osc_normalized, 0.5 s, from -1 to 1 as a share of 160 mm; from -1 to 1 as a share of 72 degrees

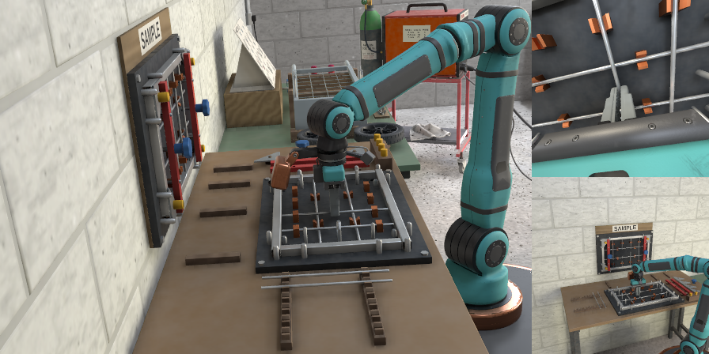R 442 279 38, 0 0 -100, -9 100 0, 5. Camera 380 1728 663, 14 -93 -34, -99 -12 -8

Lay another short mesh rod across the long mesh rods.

[0.000, 0.002, -0.009, 0.006, 0.002, 0.000, 0.53]
